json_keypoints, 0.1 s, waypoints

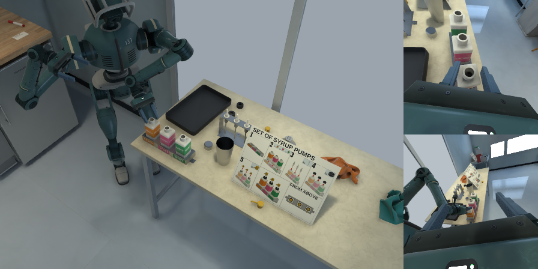R 320 -211 444, 64 73 -23, 75 -67 -3, 110. L 445 55 158, 76 18 -63, 21 -98 -2, 48. Base. Camera 1696 -224 1420, -62 27 -74, 39 92 1
{"right": {"points": [243.3, -298.9, 470.6, 272.0, -167.8, 445.6, 369.0, -254.3, 441.4]}, "left": {"points": [354.5, 34.0, 233.5, 452.4, 21.7, 157.3, 437.9, 88.2, 158.3]}, "base": [0.0, 0.0, 0.000]}

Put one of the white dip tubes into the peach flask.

{"right": {"points": [242.9, -298.7, 470.8, 271.7, -167.7, 445.8, 368.6, -254.2, 441.6]}, "left": {"points": [365.0, 55.0, 261.7, 462.8, 42.5, 185.3, 448.3, 109.0, 186.2]}, "base": [-0.2, 0.2, 0.000]}
